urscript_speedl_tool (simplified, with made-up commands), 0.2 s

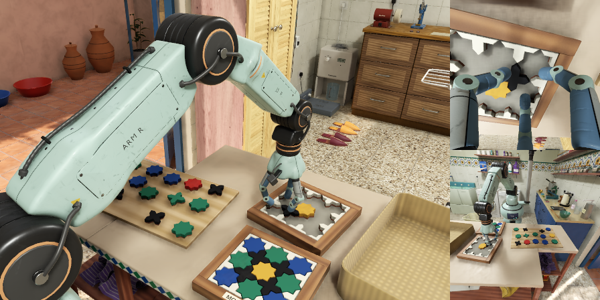R 155 586 799, 0 100 0, -50 0 87, 46, tips 0 -31 147, 27 15 146, -27 16 147. Base. Camera 641, 0 48 88, 100 0 0

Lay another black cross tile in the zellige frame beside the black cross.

speedl(in_tool([0.104, 0.141, -0.057, 0.00, 0.00, 0.67]), a=5)
rq_move(171)
set_thumb([0.000, 0.000, 0.000])
set_index([0.000, 0.000, 0.000])
set_middle([0.000, 0.000, 0.000])
set_base([0.000, 0.000, 0.00])
